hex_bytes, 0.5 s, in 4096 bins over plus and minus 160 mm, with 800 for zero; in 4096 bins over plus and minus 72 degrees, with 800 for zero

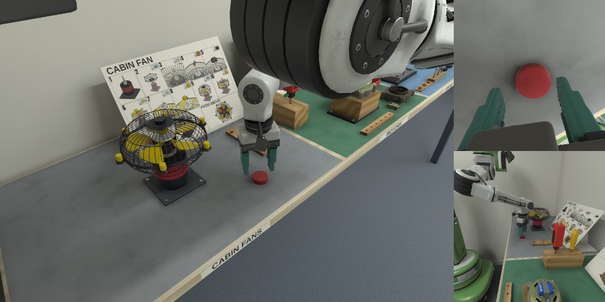R 52 484 586, 0 100 0, 99 0 16, 58. Base. Camera 531, -4 59 81, 100 7 0

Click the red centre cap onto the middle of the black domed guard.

7FB825946800800800ADB800800800
